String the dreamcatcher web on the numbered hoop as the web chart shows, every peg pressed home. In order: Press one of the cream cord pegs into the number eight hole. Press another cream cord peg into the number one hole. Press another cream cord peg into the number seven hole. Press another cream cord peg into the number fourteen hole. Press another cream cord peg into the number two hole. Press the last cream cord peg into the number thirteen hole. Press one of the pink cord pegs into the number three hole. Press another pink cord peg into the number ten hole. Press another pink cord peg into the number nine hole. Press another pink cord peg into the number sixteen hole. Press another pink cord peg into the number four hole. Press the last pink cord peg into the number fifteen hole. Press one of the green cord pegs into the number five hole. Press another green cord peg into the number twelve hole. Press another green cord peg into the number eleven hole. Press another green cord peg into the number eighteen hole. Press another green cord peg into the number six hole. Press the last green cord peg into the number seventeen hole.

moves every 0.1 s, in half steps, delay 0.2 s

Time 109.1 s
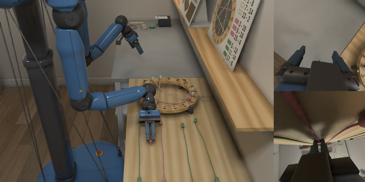C533 R509703465502560420600500502013e435658480 L496673644540589524547503412094e419658584

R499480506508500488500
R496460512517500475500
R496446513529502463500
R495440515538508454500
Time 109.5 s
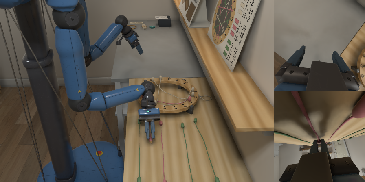C533 R509701465504562422600496502013e434658480 L496673644540589524547503412094e419658584

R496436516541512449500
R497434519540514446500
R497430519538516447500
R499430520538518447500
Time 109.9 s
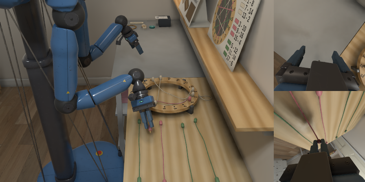C533 R508687469527577442591460489014e421657475 L496673644540588524547503412094e419658584

R500432518535518444500
R500432518531518442500
R500436518526518439500
R501444516522516437500
